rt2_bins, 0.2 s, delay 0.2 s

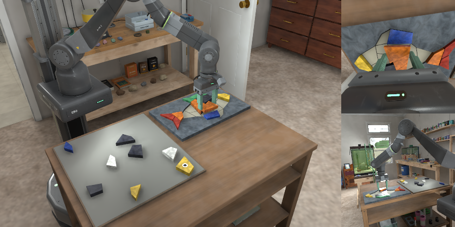R 577 348 48, 0 0 -100, -11 -99 0, 63. Base. Camera 1300 -426 719, -65 52 -56, 64 77 -3

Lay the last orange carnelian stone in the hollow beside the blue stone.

0 127 127 125 128 128 128 132 128 128 128
